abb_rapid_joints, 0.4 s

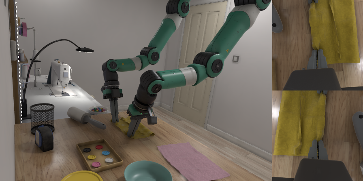R joints -4 25 58 -157 81 91, 390 -78 15, 1 39 -92, 100 -1 1, 2. L joints -6 27 55 -157 80 92, 392 63 15, 0 -39 -92, -100 1 0, 2. Torso joints 555. Base. Camera 759 642 352, -53 -82 -23, -85 52 9
T_ROB_R: MoveAbsJ [-4.0,25.2,57.7,-156.7,81.4,91.1], vmax, fine, tool0;
T_ROB_R: g_MoveTo 1.6;
T_ROB_L: MoveAbsJ [-6.0,26.5,55.4,-156.7,80.4,91.6], vmax, fine, tool0;
T_ROB_L: g_MoveTo 1.7;
Set_torso [555.0];
Set_base [0.0,0.0,0.0];

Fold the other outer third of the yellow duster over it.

T_ROB_R: MoveAbsJ [-4.3,20.3,69.3,-157.3,85.8,93.3], vmax, fine, tool0;
T_ROB_R: g_MoveTo 0.0;
T_ROB_L: MoveAbsJ [-6.4,21.7,66.9,-157.3,84.5,93.9], vmax, fine, tool0;
T_ROB_L: g_MoveTo 0.0;
Set_base [-0.1,0.2,0.0];
